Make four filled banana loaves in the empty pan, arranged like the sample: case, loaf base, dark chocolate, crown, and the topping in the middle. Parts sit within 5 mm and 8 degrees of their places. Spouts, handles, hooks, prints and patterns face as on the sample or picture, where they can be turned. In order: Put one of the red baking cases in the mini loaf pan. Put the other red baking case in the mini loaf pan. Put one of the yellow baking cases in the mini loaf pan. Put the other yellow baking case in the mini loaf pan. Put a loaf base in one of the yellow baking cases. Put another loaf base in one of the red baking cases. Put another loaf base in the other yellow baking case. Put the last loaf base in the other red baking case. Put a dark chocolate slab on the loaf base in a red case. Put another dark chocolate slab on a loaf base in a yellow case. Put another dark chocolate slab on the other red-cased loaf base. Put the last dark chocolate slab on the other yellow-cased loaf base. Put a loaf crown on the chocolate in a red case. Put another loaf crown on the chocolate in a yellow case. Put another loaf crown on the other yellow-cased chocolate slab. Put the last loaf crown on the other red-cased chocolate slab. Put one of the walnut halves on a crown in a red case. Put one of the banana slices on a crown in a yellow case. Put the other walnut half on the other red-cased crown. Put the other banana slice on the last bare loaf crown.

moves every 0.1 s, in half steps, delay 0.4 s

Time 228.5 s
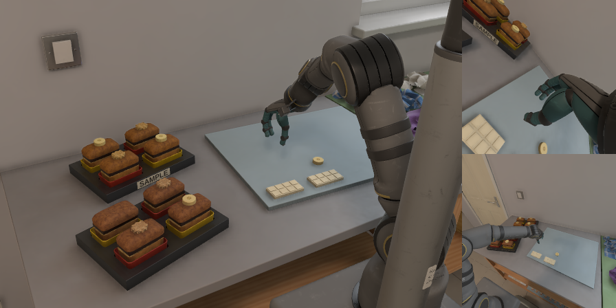C531 R527645515500600500445500583039t513513605i518565605m503566605e547567421

R577568543500506500500
R552574529e505540553
R528564516501504498500
R514552508
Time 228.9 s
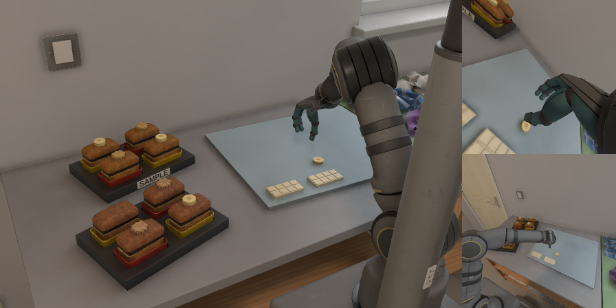C531 R549650527500600500451500587039t513513605i518565605m503566605e550573435

R505532503
hold
hold
hold
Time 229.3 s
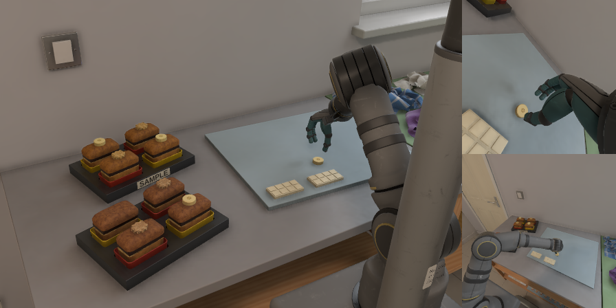C531 R555660530500600500452500588039t513513605i518565605m503566605e550578441

hold
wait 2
R498500499
hold
hold
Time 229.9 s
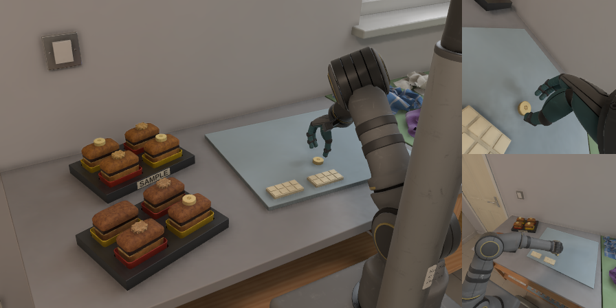C531 R556663531500600500453500588039t513513605i518565605m503566605e550579443

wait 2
R500514500
R500528500
R500538500
R500538500t500503500i500498500m500498500
R500530500t500506500i500496500m500495500
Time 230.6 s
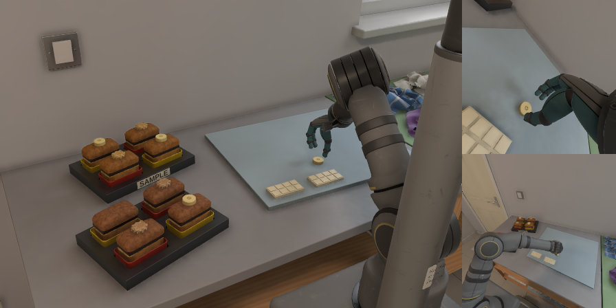C531 R556663530500600500453500588039t513513605i518565605m503566605e550579443

R502518501i500496500
Rt500505500i500495500m500495500
Rt500505500i500496500m500495500
Rt500505500i500496500m500495500
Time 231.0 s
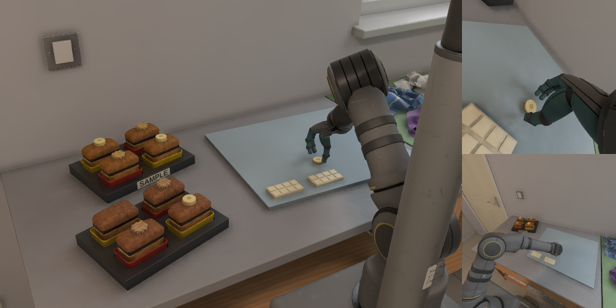C531 R555668530500600500453500588039t513514605i518565605m503565605e550581445

Rt500505500i500496500m500495500
R500500500t500500499i500496500m500495500
Rt500503499i500499500m500499500
Rt500504499m500501500
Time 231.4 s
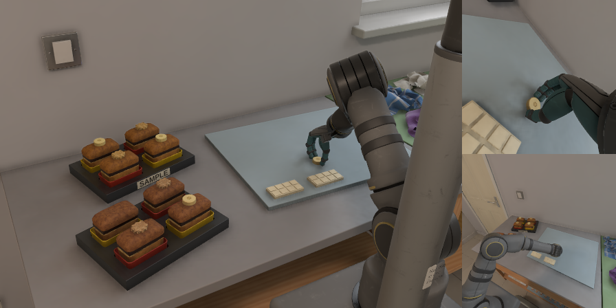C531 R556670530500600500453500588027t513520605i518559605m503559605e551582446

Rt500506499i500500499m500500499
R500492500
R500478500t500503500i500498500
R497456498500498500500
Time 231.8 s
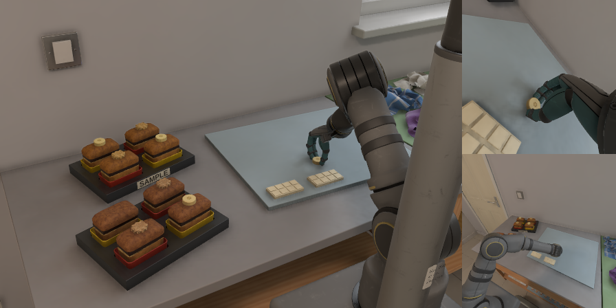C531 R556670530500600500453500588023t513521605i518557605m503556605e551582446

R491436495
R480418487500496500500
R463406477500496500500
R441406462499494502500
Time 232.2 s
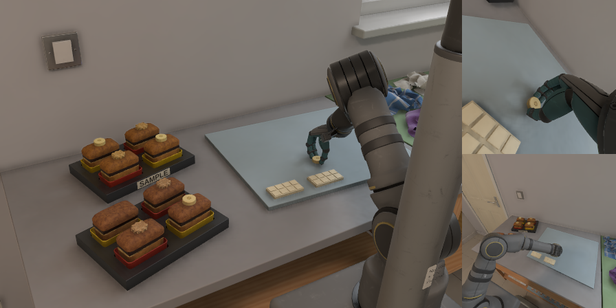C531 R556669530500600500453500588022t513523604i518558605m503557605e551581445

R419416448499492502500t500504499i500498499m500498500
R401438435500492500500e487458421
R390458430500490500500
R383478426500490500500
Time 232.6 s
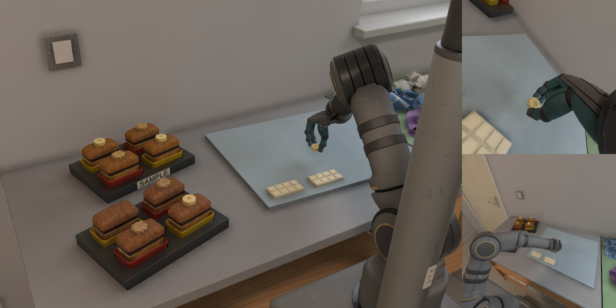C531 R552656528500600500451500587022t513523605i518557606m503557605e550574436

R383490426500490500500
R382496425497490501500
R382498425497490501500
R380498424497488501500
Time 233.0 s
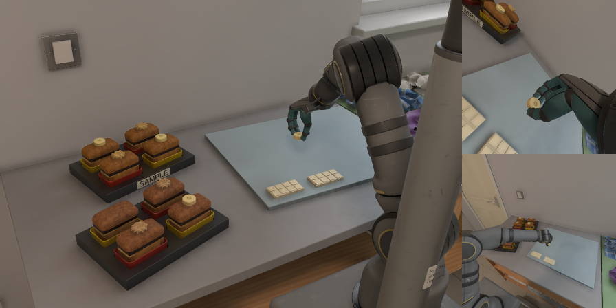C531 R536645518500600500447500585021t513523605i518557605m503556605e548568424

R380500424500488500500e485494457
R381500422500488500500e480498459
R383500423500488500500e474502460
R382498425499488502500
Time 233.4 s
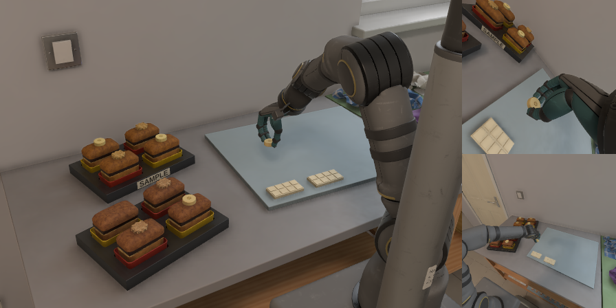C531 R516645505500600500442500581020t513524605i518557605m503556605e548565415

R382498425499490502500
R380498424499490502500
R383500423500490500500
R382500425500490500500
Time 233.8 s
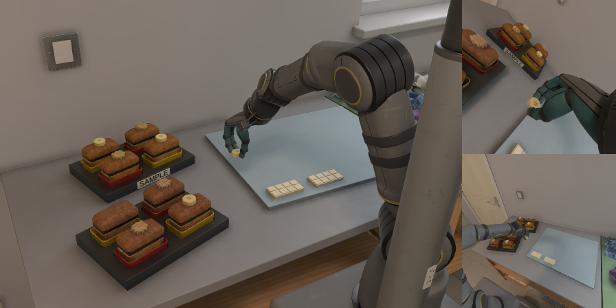C531 R499645494500600500437500578020t513524604i518557605m503556605e545565410

R382500425500490500500e446530458
R382500425500490500500
R383500423499490502500
R383504426501492503500
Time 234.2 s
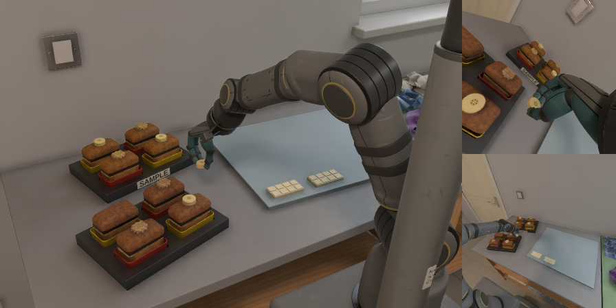C531 R477645480500600500432500574020t513524604i518557605m503556605e537568403

R389508429501494503500
R399514434500494500500
R414520445500496500500
R437524458
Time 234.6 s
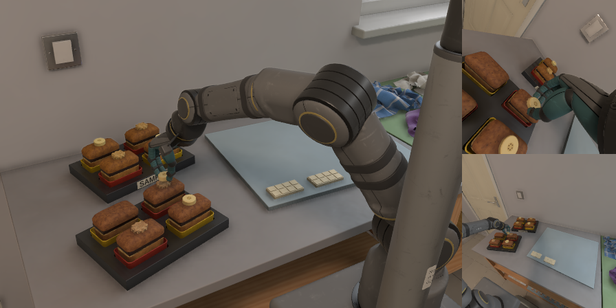C531 R457645467500600500428501570020t513524604i518557605m503556605e528574397

R460528473
R480526487
hold
hold
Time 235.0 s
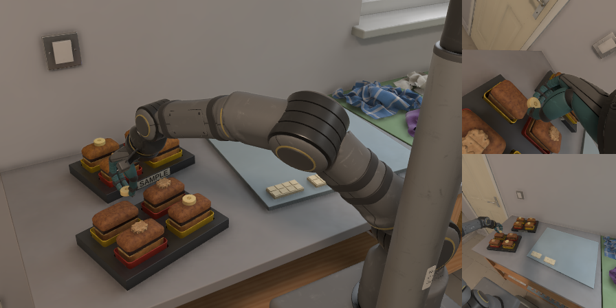C531 R443647458501600500427500568020t513524604i518557605m503556605e522579394

hold
R502500501
hold
hold
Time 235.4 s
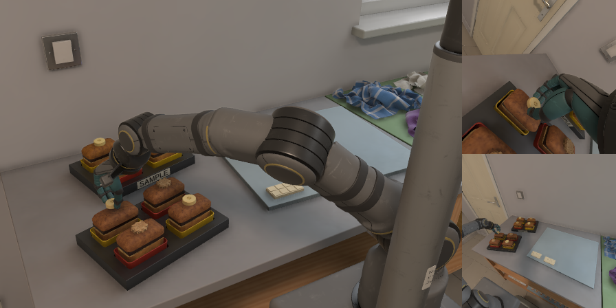C531 R437651454500600500426500568020t513524604i518557605m503556605e519583393

hold
hold
hold
R503498502
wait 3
R502500501503498502500
R503502499507498504500
R504504497510498506500
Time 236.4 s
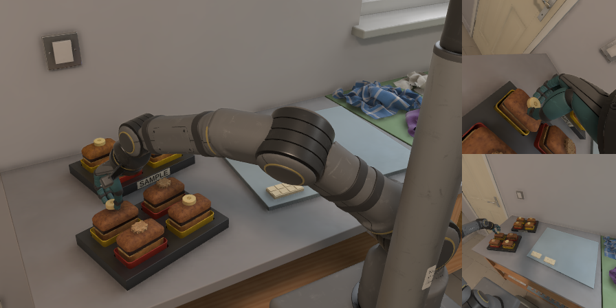C531 R437651454500600500426500568020t513524604i518557605m503556605e519583393

R505504498511498504500
R504504500511496504500
R504504500511496504500t501502500
R503504499t500501500i500499500m500499500
Rt500499500i500501500m500501500
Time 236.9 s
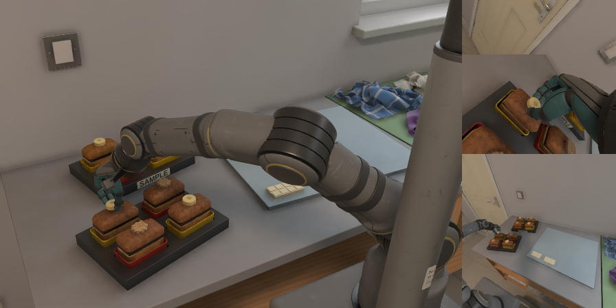C531 R437652454498600503426497567020t513524604i518557605m503556605e519583392

Rt500499500i500502500m500502500
Rt500498500i500503500m500503500
Rt500497500i500503500m500503500
R501500503t500493500i500506500m500506500
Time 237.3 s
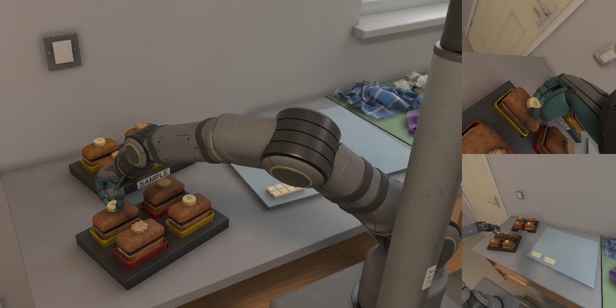C531 R438652454496600509425491565020t513523605i518557605m503556605e520582390

Rt500493500m500506500
hold
hold
R502484501
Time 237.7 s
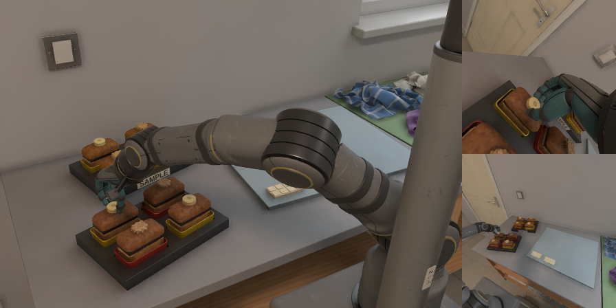C531 R438653454496599510425490565026t513521605i518560605m503559605e520582390

R502466501t500498500i500501500m500501500
R503440502t500493500i500507500m500507500e512488491
R509420505t500487500i500512500m500512500
R529404514t500483500i500517500m500517500
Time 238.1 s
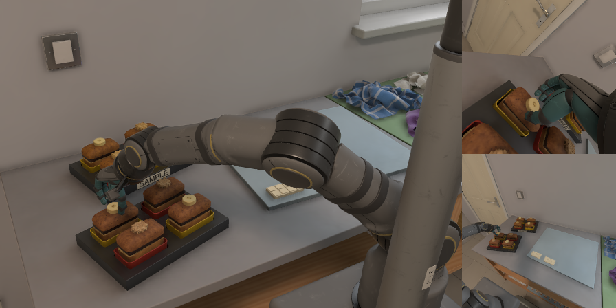C531 R438653454496599510425491565037t513515605i518564605m503564605e520582390

R554398526t500481499i499515500m500518500
R583410540t500485498i499511500m500515500
R602432550i500507499
R605454550i500504499
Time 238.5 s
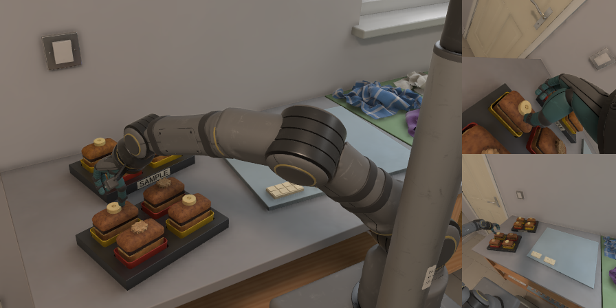C531 R438645454496599510425490565048t512509605i518570605m503570605e522580389

R597468547i500502499
R578478537
R560484529
R536490518
